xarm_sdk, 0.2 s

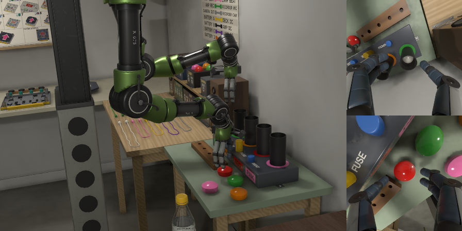R 397 -71 59, 0 0 -100, -70 -71 0, 67, tips 0 -43 146, 12 42 147, -12 41 146. L 528 167 228, -1 -1 -100, 53 85 -2, 67, tips 0 43 146, 12 -41 146, -12 -41 146. Base. Camera -149 -1471 713, 24 92 -30, 96 -27 -6
right.set_servo_cartesian([397.1, -71.2, 58.9, 179.8, -0.1, -44.4])
right.set_gripper_position(452)
right.move_thumb(0.0, -42.6, 145.6)
right.move_index(11.5, 41.7, 146.6)
right.move_middle(-11.5, 41.3, 146.3)
left.set_servo_cartesian([528.1, 166.7, 227.7, -179.0, -0.2, 148.2])
left.set_gripper_position(450)
left.move_thumb(0.0, 42.7, 145.6)
left.move_index(11.5, -41.4, 146.4)
left.move_middle(-11.5, -40.8, 146.1)
base.move(0.0, 0.0, 0.0)

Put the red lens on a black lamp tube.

right.set_servo_cartesian([396.7, -71.8, 39.4, 179.8, -0.1, -44.3])
right.set_gripper_position(454)
right.move_thumb(0.0, -42.2, 145.4)
right.move_index(11.5, 41.6, 146.6)
right.move_middle(-11.5, 42.1, 146.3)
left.set_servo_cartesian([528.3, 166.9, 227.8, -179.0, -0.1, 148.2])
left.set_gripper_position(449)
left.move_thumb(0.0, 42.6, 145.6)
left.move_index(11.5, -41.8, 146.4)
left.move_middle(-11.5, -41.1, 146.1)
